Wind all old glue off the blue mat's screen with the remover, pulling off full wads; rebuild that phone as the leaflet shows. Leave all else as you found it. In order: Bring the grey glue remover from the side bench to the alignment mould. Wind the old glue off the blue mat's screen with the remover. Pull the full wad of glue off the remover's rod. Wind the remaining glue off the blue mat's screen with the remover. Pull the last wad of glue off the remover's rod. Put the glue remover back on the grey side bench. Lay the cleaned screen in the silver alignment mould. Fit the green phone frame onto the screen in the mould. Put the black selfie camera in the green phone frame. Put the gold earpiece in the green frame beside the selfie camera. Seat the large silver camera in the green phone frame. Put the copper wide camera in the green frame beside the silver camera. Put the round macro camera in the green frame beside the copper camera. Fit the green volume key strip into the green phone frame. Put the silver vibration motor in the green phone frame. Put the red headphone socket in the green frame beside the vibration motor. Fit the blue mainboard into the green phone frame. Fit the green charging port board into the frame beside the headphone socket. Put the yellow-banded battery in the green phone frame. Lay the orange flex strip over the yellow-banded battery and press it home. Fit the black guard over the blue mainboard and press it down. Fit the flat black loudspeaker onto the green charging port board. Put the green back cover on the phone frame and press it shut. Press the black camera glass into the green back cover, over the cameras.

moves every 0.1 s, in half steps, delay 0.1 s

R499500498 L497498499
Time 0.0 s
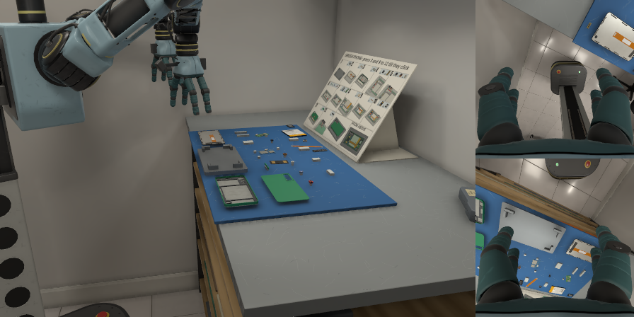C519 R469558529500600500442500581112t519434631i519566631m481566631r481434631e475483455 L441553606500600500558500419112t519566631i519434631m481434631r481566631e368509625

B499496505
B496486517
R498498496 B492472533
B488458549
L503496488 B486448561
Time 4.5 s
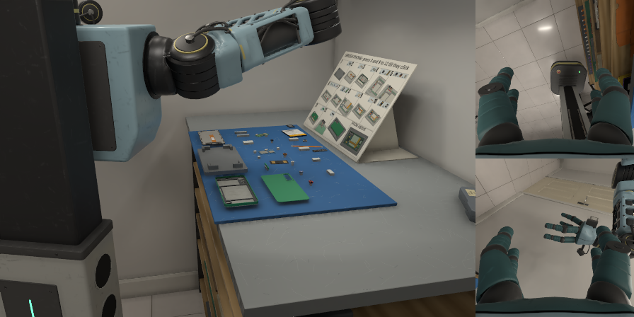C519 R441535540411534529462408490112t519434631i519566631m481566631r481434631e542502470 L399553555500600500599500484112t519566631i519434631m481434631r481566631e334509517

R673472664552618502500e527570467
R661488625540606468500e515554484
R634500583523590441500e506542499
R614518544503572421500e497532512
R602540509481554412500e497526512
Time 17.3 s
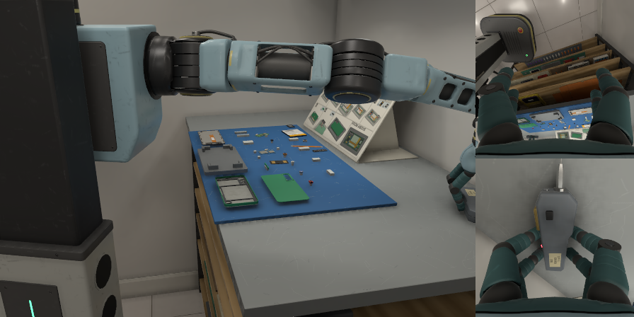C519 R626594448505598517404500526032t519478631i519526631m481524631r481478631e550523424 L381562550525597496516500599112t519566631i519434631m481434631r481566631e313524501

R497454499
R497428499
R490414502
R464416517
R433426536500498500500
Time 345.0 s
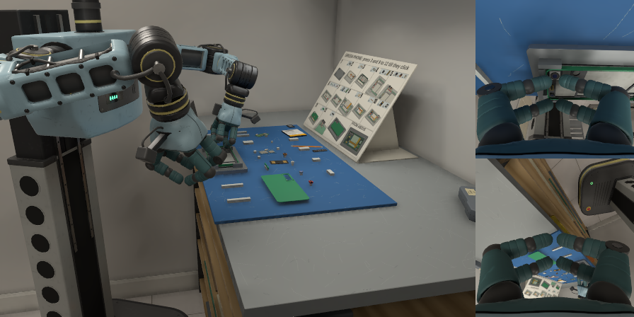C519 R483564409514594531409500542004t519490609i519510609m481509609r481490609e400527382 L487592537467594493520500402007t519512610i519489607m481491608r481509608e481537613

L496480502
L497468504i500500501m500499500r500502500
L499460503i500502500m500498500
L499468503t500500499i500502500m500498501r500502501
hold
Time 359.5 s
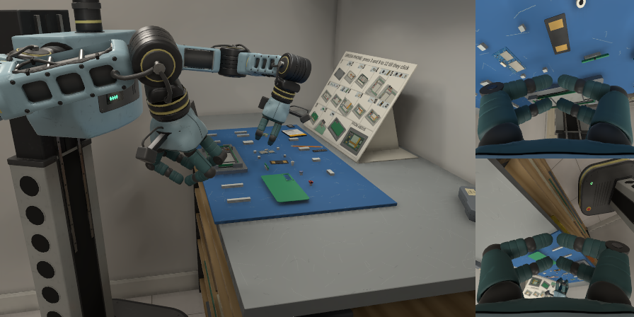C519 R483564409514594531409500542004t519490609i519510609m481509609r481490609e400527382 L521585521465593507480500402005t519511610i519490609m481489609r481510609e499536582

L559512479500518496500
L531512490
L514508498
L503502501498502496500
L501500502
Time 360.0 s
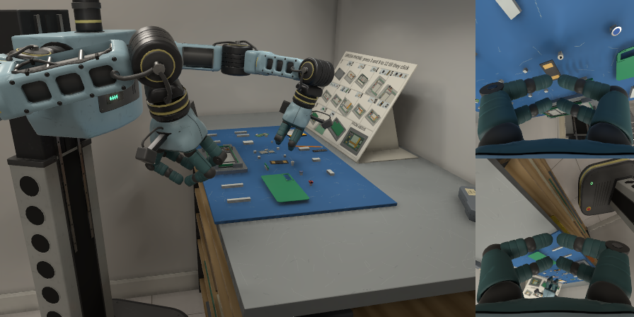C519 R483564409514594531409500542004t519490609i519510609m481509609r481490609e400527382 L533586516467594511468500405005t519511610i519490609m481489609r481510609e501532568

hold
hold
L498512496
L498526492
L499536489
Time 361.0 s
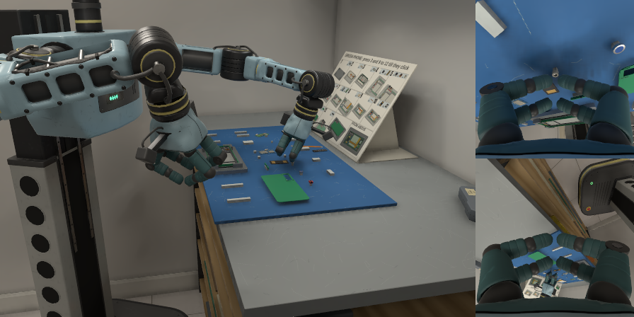C519 R483564409514594531409500542004t519490609i519510609m481509609r481490609e400527382 L533594514468594511468500405005t519511610i519490609m481489609r481510609e501535566

L498502501
hold
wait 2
Lt500495500i500505500m500505500r500495500
hold
Lt500495500i500505500m500505500r500495500
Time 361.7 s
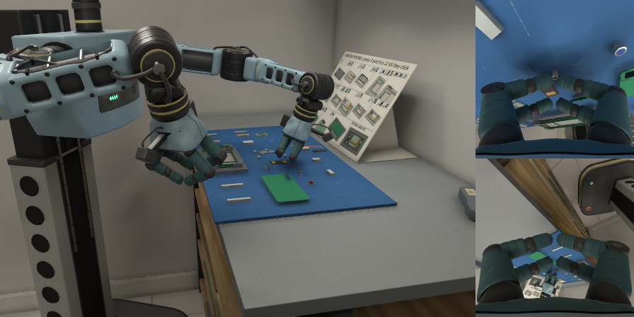C519 R483564409514594531409500542004t519490609i519510609m481509609r481490609e400527382 L533595514468594511468500405001t519509610i519492609m481491609r481508609e500536565

Lt500499499i500501499m500500499r500500499
Lt500498498i500503497m500502498r500498498
Lt500498497i500504496m500503497r500497497
Lt500498498i500504497m500503498r500498498
Lt500498499i500503498m500502499r500498499
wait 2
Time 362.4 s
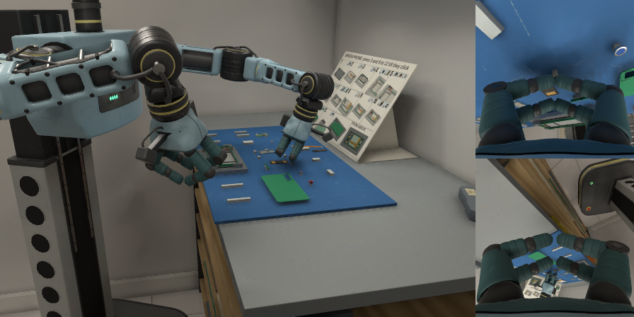C519 R483564409514594531409500542004t519490609i519510609m481509609r481490609e400527382 L533595514468594511468500405000t519507609i519492609m481493608r481506608e500536566

hold
hold
L498500505
hold
hold
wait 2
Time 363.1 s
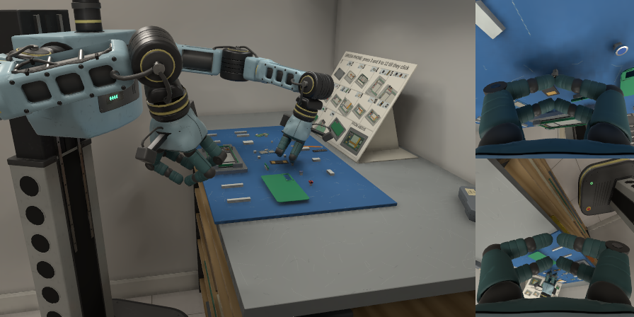C519 R483564409514594531409500542004t519490609i519510609m481509609r481490609e400527382 L533595514468594511468500405000t519507609i519492609m481493608r481506608e500536566

L497494504
L497486504
L498474501
L498464501
L498460501
L497462504
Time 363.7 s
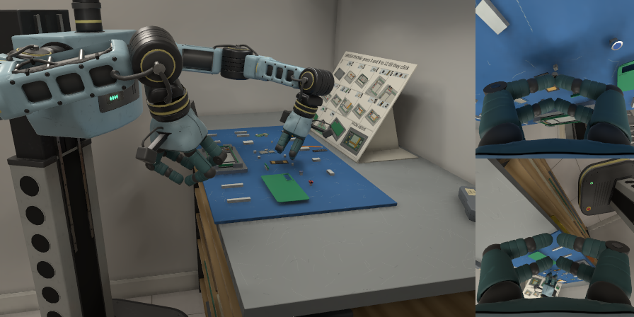C519 R483564409514594531409500542004t519490609i519510609m481509609r481490609e400527382 L533591514468594511468500405000t519507609i519492609m481493608r481506608e501534566

L499472503
hold
hold
hold
hold
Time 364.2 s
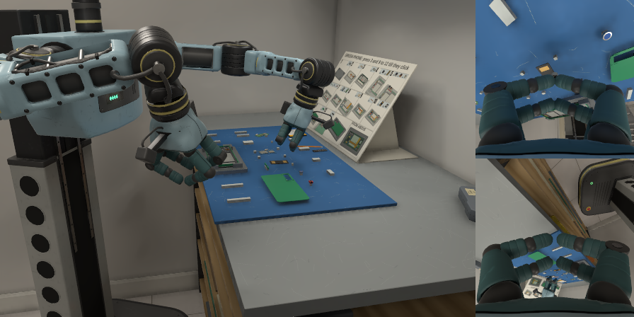C519 R483564409514594531409500542004t519490609i519510609m481509609r481490609e400527382 L533586514468594511468500405000t519507609i519492609m481493608r481506608e501532566

L478500510500494500500
L458500518500486500500
L428500530500476500500
L408498539500468500500
L391498545499464503500
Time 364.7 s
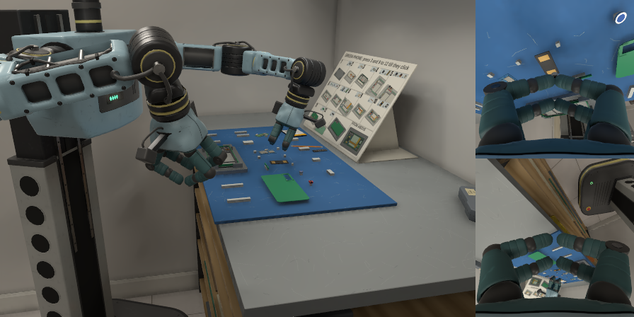C519 R483564409514594531409500542004t519490609i519510609m481509609r481490609e400527382 L526587517468594508476500403000t519507609i519492609m481493608r481506608e500533573

L379498548499460503500i500504498
L375500550499458503500t500497498m500503498
L375500548499458503500i500504497r500497498
L378502546500460504500i500505497
L390508543500464504500e450498581
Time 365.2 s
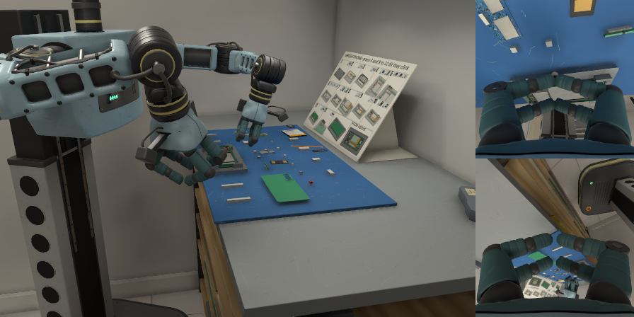C519 R483564409514594531409500542004t519490609i519510609m481509609r481490609e400527382 L503587526467595498503499400000t519507609i519492609m481493608r481506608e493535596

L416520533500472504500
L446528521499482503500
L472524511
L489514505501496502500i500504497
Lt500498498m500501499r500499499
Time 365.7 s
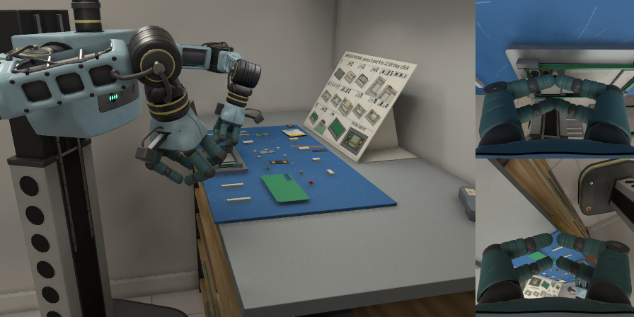C519 R483564410514594531409500542004t519490609i519510609m481509609r481490609e400527382 L489591531467594493519499402000t519507609i519493610m481493608r481506608e486535608

Li500503498
hold
Lt500498499
L498500501501500497500
L497500499501500493500
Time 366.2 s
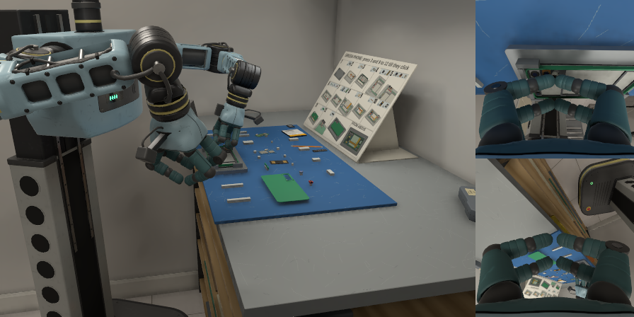C519 R483564409514594531409500542004t519490609i519510609m481509609r481490609e400527382 L489591531466594493519500402000t519507609i519493610m481493608r481506608e486536608

L497502499501500488500
L497506499501500488500
L496506502
hold
hold
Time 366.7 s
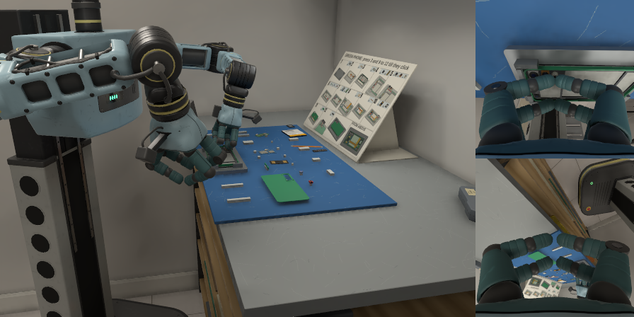C519 R483564409514594531409500542004t519490609i519510609m481509609r481490609e400527382 L489592531472596494519500402000t519507609i519493610m481493608r481506608e486536608

hold
L500500500
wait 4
Lt500499500i500501500m500501500r500499500
Lt500501500i500499500m500499500r500501500
Lt500503500i500497500m500498500r500503500
Lm500498500
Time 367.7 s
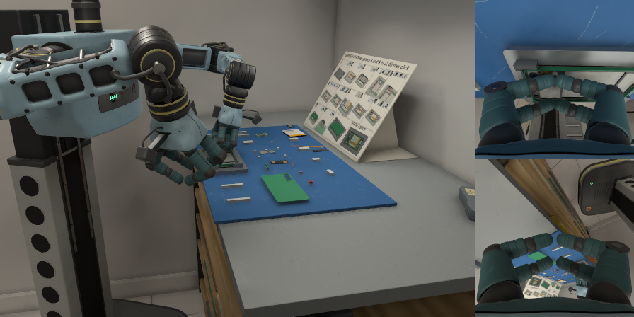C519 R483564409514594531409500542004t519490609i519510609m481509609r481490609e400527382 L489592531472596494519500402000t519507610i519492610m481493609r481507609e486536608

Lm500498500r500502500
hold
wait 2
L499490503
L499480503
L499468503
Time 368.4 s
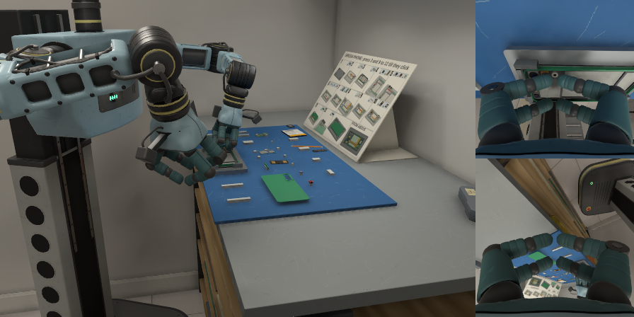C519 R483564409514594531409500542004t519490609i519510609m481509609r481490609e400527382 L489591531472596494519500402004t519510610i519490610m481490609r481509609e486536608

L496462502
L498468501502500499500
hold
hold
hold
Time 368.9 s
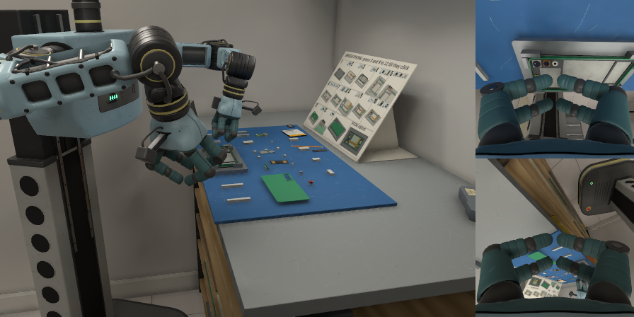C519 R483564409514594531409500542004t519490609i519510609m481509609r481490609e400527382 L489586531473596495519500402004t519510610i519490610m481490609r481509609e486534608

hold
L511498490t500511499i500489499m500488500r500512500
L527498474498500501500t500516501i500484501m500483502r500517502
L549496455r500515502
L566496438499500503500
L578494426i500496501
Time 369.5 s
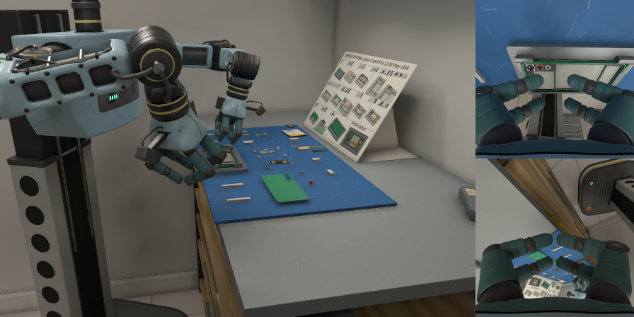C519 R483564410515594531409500542004t519490609i519510609m481509609r481490609e400527382 L493585527472596494519500402031t519524610i519477610m481477610r481523610e489534604

L584494420499498503500
L582494421
L577498428
L559506443497498499500
L543514460
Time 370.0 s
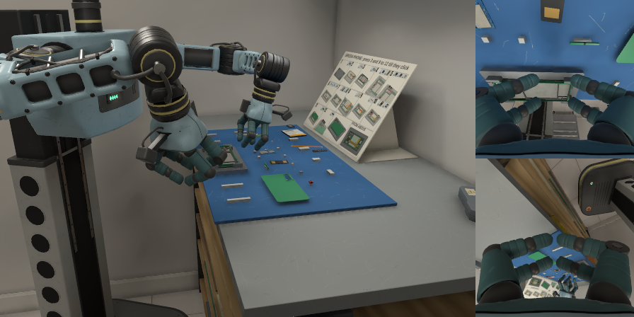C519 R483564409514594531409500542004t519490609i519510609m481509609r481490609e400527382 L509584512469595494520501402037t519526611i519473611m481474611r481526611e497535586

L524514480
hold
hold
hold
hold
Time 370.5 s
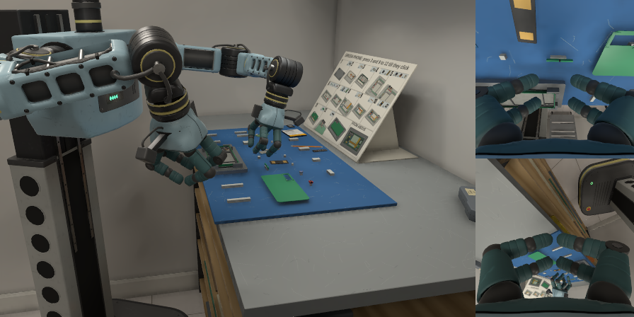C519 R483564409514594531409500542004t519490609i519510609m481509609r481490609e400527382 L515586506470595493521500402037t519526611i519473611m481474611r481526611e499535579

L498512496
L498526492e503502488
L498536492e502508486
L499534494
L499530498
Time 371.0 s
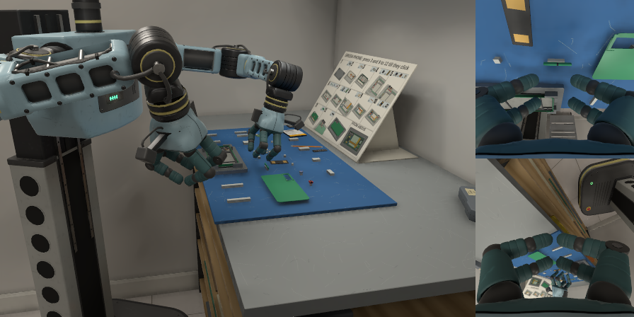C519 R483564409514594531409500542004t519490609i519510609m481509609r481490609e400527382 L515590505470595493521500402037t519526611i519473611m481474611r481526611e499536578

L498522501
L498514501
hold
hold
L497500504
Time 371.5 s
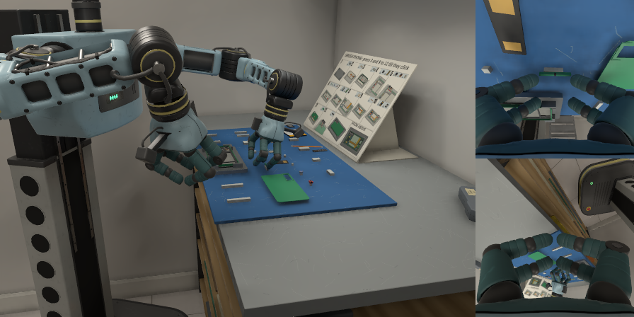C519 R483564409514594531409500542004t519490609i519510609m481509609r481490609e400527382 L515594504470595493521500402037t519526611i519473611m481474611r481526611e499538578

hold
hold
Lt500497498i500503498m500503498r500497498
L499500503502502499500
Lt500496499m500504499r500496499
Lt500495500i500504499m500505499r500495499
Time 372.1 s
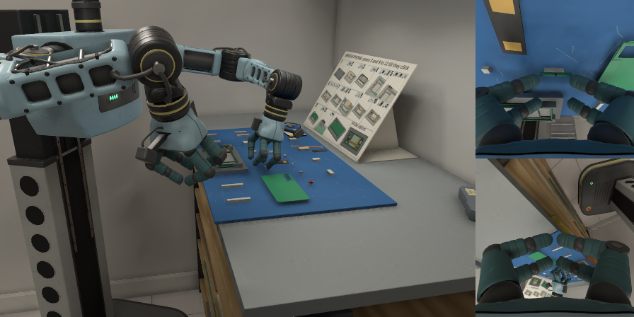C519 R483564409514594531409500542004t519490609i519510609m481509609r481490609e400527382 L515594505470595493521500402033t519524609i519475610m481475609r481525610e499538578

L498498501500500500500t500495500i500505500m500505500r500495500
Lt500495500i500505500m500505500r500495500
Lt500500499i500500499m500505500r500495500
L499500503t500500499m500505500r500495500
Lm500505500r500495500
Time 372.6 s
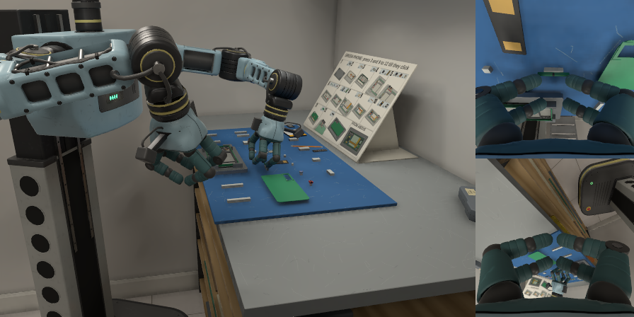C519 R483564409514594531409500542004t519490609i519510609m481509609r481490609e400527382 L515594505470595494520500402027t519520610i519477610m481482609r481518609e499538577

Lm500505500r500495500
Lm500505500r500495500
Lm500505500r500495500
Lm500505500r500495500
Lm500505500r500495500
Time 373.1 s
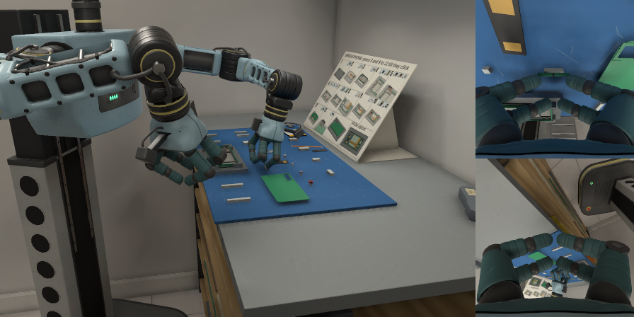C519 R483564409514594531409500542004t519490609i519510609m481509609r481490609e400527382 L515594505470595494520500402028t519520609i519477609m481489609r481511609e499538577

Lm500505500r500495500
Lt500499499i500502499m500501499r500499499
Lt500497498i500505498m500502497r500498497
hold
Lm500503498r500497498
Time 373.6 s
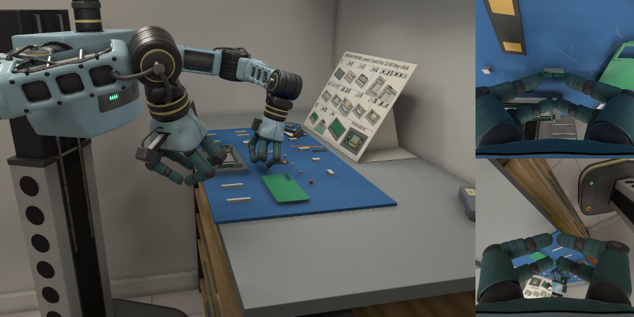C519 R483564409514594531409500542004t519490609i519510609m481509609r481490609e400527382 L515594505470595494520500402027t519520609i519477609m481493609r481507609e499538577

hold
Lt500497499
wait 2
L499494503
L499486503
L499476503
L498466501
L496460502
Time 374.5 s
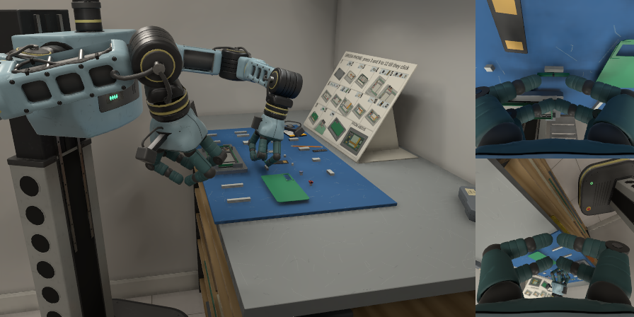C519 R483564409514594531409500542004t519490609i519510609m481509609r481490609e400527382 L515593505470595494520500402027t519520609i519477609m481494608r481506608e499537578

L496460502
L499470503
L499484503
hold
hold
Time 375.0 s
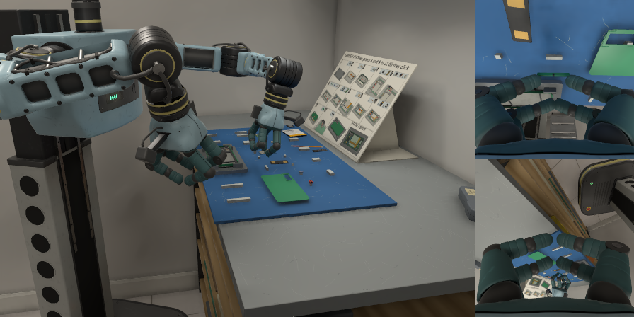C519 R483564409514594531409500542004t519490609i519510609m481509609r481490609e400527382 L515586505470595494520500402027t519520609i519477609m481494608r481506608e500534578

hold
L477498508
L453500518
L421500529
L395500536
L376498543498502501500
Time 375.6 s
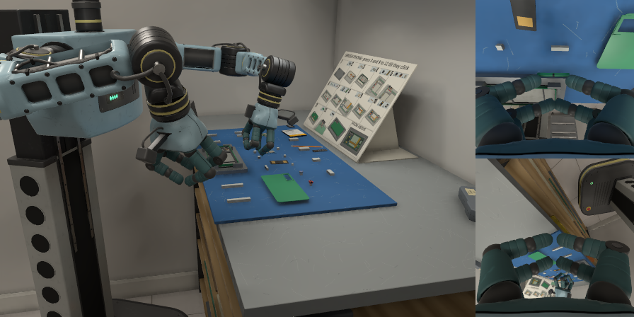C519 R483564409514594531409500542004t519490609i519510609m481509609r481490609e400527382 L509586507470595494520500402027t519520609i519477609m481494608r481506608e499535582

L368500544
L368502544
L378508542501502502500
L405520534502502504500
L436528524
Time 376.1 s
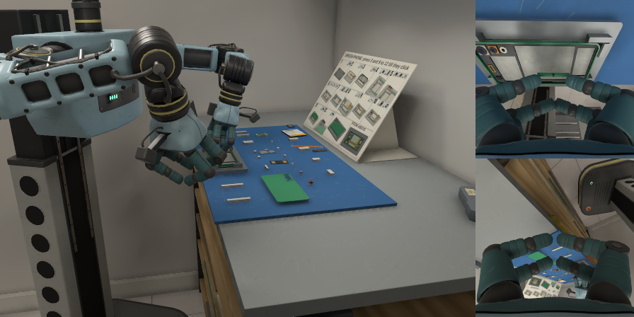C519 R483564409514594531409500542004t519490609i519510609m481509609r481490609e400527382 L484587515471596493519499402027t519520609i519477609m481494608r481506608e494536595

L466526512
hold
hold
hold
hold
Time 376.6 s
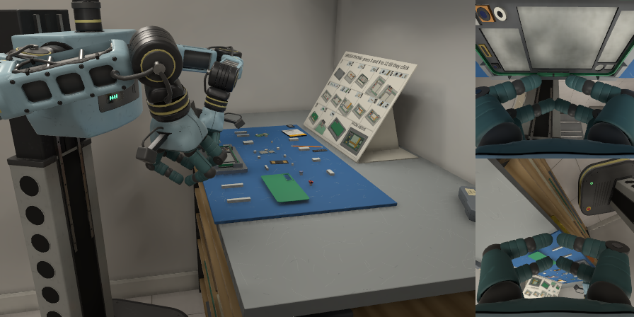C519 R483564409514594531409500542004t519490609i519510609m481509609r481490609e400527382 L476591518470595494519500402027t519520609i519477609m481494608r481506608e492538597

L499502503
L499506503
hold
hold
hold
hold
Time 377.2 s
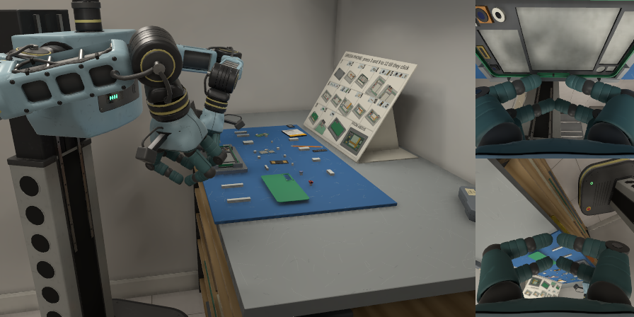C519 R483564409514594531409500542004t519490609i519510609m481509609r481490609e400527382 L476592518470595494519500402027t519520609i519477609m481494608r481506608e492538597

hold
L498502501
hold
L498504501
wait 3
Lt500498499i500504498m500502499r500498499
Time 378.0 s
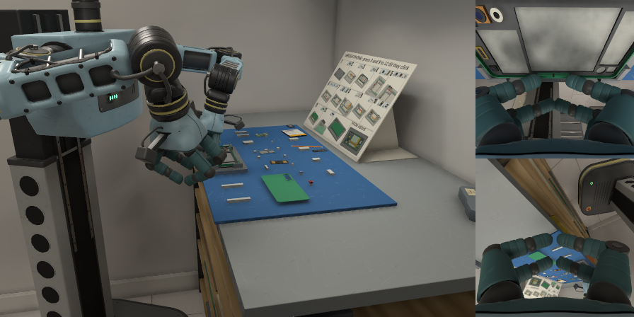C519 R483564409514594531409500542004t519490609i519510609m481509609r481490609e400527382 L476592518470595495519500402027t519520609i519477609m481494608r481506608e492539597

Lt500499500i500501500m500501500r500499500
Lt500501500i500499500m500499500r500501500
Lt500504500i500498501m500497500r500503500
Lt500505501i500496503m500495500r500505500
Lt500506502i500494504m500484500r500516500
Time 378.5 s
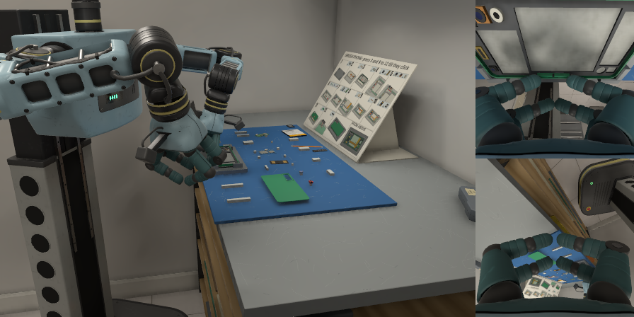C519 R483564409514594531409500542004t519490609i519510609m481509609r481490609e400527382 L476592517470595495519500402030t519522609i519476609m481492609r481508609e492539597

Lt500506503i500494505
L497502504i500493505m500489500r500511500
Lt500504502
Lt500500499i500499500
L497502504t500498499i500501499m500502499r500498499
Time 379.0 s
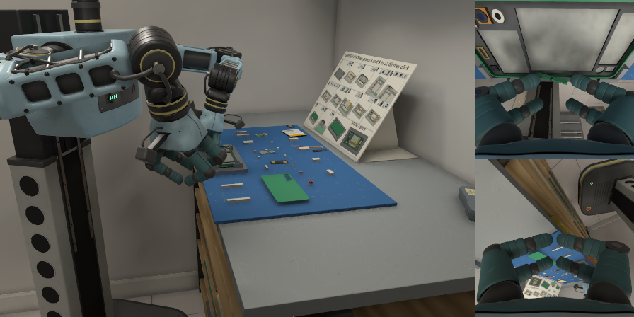C519 R483564409514594531409500542004t519490609i519510609m481509609r481490609e400527382 L476592517470595495519500402036t519526611i519475611m481477609r481523609e492538597

L497494504t500497498i500504498m500504498r500496498e501494502
L496482502t500497499e503486501
L498468501t500497499i500504498
L498460501t500501500i500498500m500496502r500504502
L499468503m500496502r500504502
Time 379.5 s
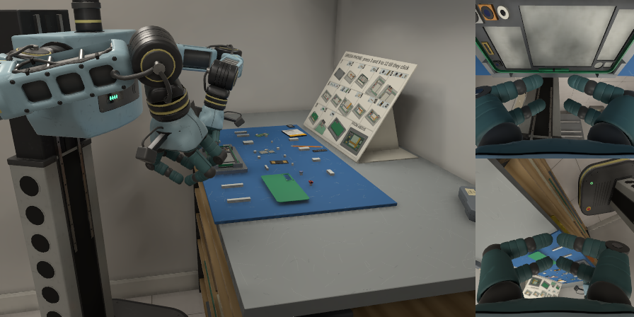C519 R483564409514594531409500542004t519490609i519510609m481509609r481490609e400527382 L476589518470595494519500402028t519523609i519479609m481480607r481520607e493537597

L499482503
hold
hold
hold
L514500496500492500500t500488500i500512500m500512500r500488500
L532498489498484501500
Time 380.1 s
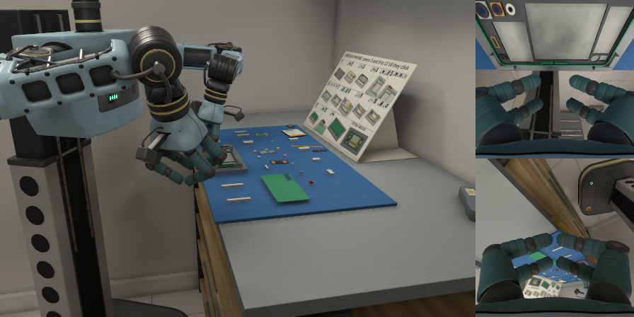C519 R483564409514594531409500542004t519490609i519510609m481509609r481490609e400527382 L476586518470595494519500402032t519524609i519476609m481476609r481524609e493535597

L557498480498472501500t500495500i500504500m500504500r500496500
L575498471498464501500t500496498i500508496m500507496r500493496
L590498466498458501500t500497500i500503500m500503500r500497500
L597498463498454501500t500495497i500507496m500507496r500493496
L600498464497452499500t500492495i500512492m500512492r500488492
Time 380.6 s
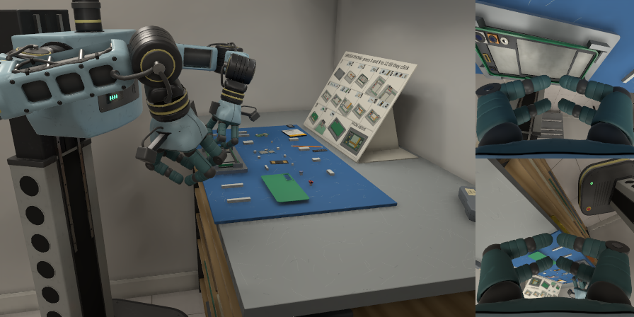C519 R483564409514594531409500542004t519490609i519510609m481509609r481490609e400527382 L490585512470595487539500408008t519512608i519488608m481488608r481512608e494535595

L602498463499450498500t500499499i500502499m500502499r500498499
L602498463499450498500t500503503i500496504m500496504r500504504
L602498463499450498500
L601498461497450499500t500502502
L601498461497450499500
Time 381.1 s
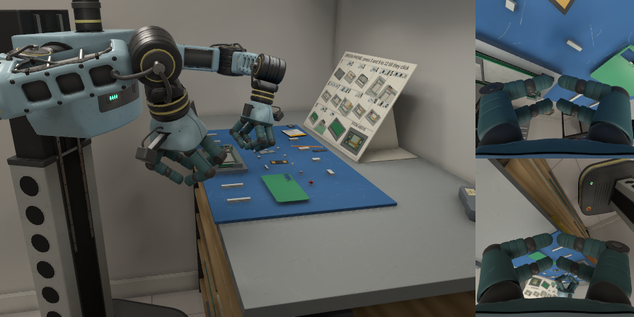C519 R483564409514594531409500542004t519490609i519510609m481509609r481490609e400527382 L511585504476594478568500427006t519512609i519490608m481490608r481511608e496536589

L601498461497450499500
L602496463497450499500
L597498463499452498500
L590500466499454498500
L571508473499462498500
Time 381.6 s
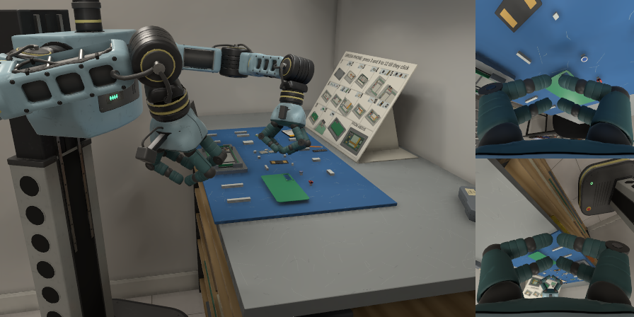C519 R483564409514594531409500542004t519490609i519510609m481509609r481490609e400527382 L531585495483594470589501454007t519512609i519489609m481489609r481511609e499535578

L551514482498472496500
L529514491
hold
L503502501499498498500
hold
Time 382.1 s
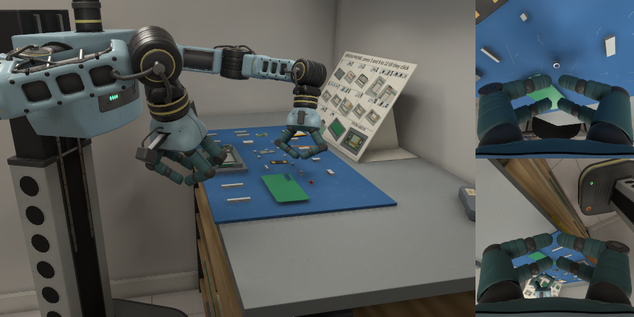C519 R483564409514594531409500542004t519490609i519510609m481509609r481490609e400527382 L540587492489594468595500467007t519512609i519489609m481489609r481511609e500536571

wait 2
L497512495
L497524488
L496532486
L496532491
L496528497
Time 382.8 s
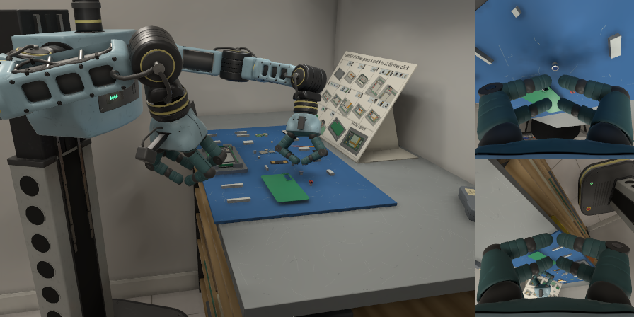C519 R483564409514594531409500542004t519490609i519510609m481509609r481490609e400527382 L540591490489594468595500468007t519512609i519489609m481489609r481511609e500537570

L498524501
hold
hold
hold
hold
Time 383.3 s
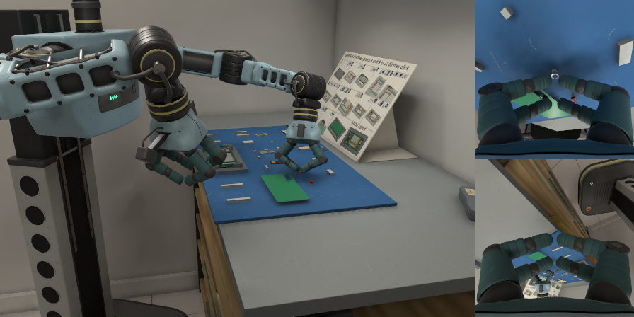C519 R483564409514594531409500542004t519490609i519510609m481509609r481490609e400527382 L540595490489594468595500468007t519512609i519489609m481489609r481511609e500539569

hold
L497498504
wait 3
Lt500495500i500505500m500505500r500495500
hold
Lt500495500i500505500m500505500r500495500
Lt500500499i500501500m500501500r500499500
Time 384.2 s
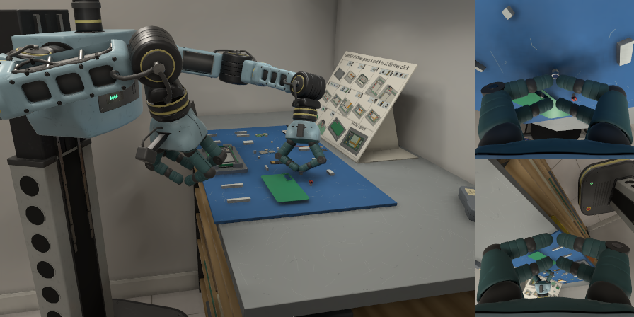C519 R483564409514594531409500542004t519490609i519510609m481509609r481490609e400527382 L540595490489594468595500468000t519508609i519492609m481492609r481508609e500539569

Lt500499498i500503497m500502498r500498498
Lt500498498i500505496m500503497r500497497
hold
Lm500503498r500497498
hold
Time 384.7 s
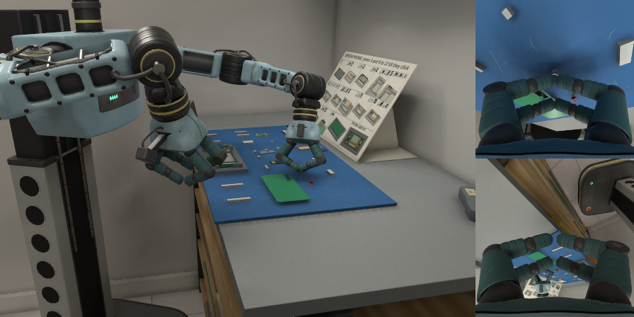C519 R483564409514594531409500542004t519490609i519510609m481509609r481490609e400527382 L540595490489594468595500468000t519508609i519492610m481494608r481506608e500539569

hold
L497494504
L497486504
L499474503
L498464501
L498460501
